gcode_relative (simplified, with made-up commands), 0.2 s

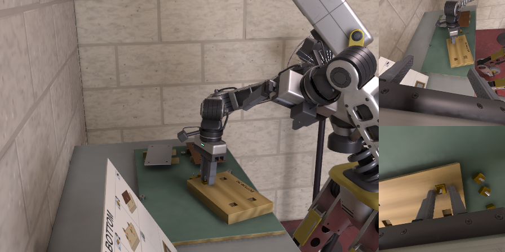R 412 -98 53, 8 2 -100, 24 -97 0, 30. L 371 248 345, 26 -79 -56, -91 0 -41, 110. Base. Camera 718 1004 585, -21 -93 -31, -97 23 -2

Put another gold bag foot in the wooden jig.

T1 G91 G1 X0.2 Y-1.3 Z13.4 A0.2 B-0.1 C0.5 S30.3
